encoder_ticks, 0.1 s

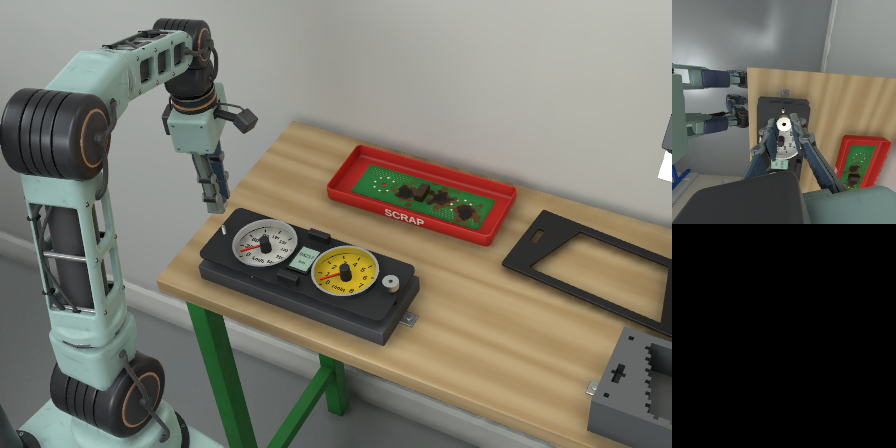R joints -7 6 16 110 -2 65 -93, 399 147 108, -1 -1 -100, 90 44 -1, 22. Torso joints 256. Base. Camera -358 -755 1163, 53 47 -70, 59 -80 -9
1972,2111,2231,3297,2027,2792,992,22,256,0,0,2048

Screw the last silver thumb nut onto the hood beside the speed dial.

1974,2112,2235,3299,2025,2788,930,12,256,0,0,2048
